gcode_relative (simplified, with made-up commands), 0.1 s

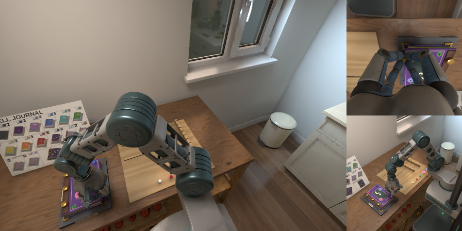R 370 342 101, 0 -1 -100, 66 75 -1, 14, tips 0 -16 157, 16 0 158, 0 17 157, -17 0 157. Base. Camera 18 136 792, 69 -24 -69, -33 -94 0

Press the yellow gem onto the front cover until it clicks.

G91 G1 X-0.4 Y2.2 Z-3.6 A0.0 B0.0 C0.0 S0.0
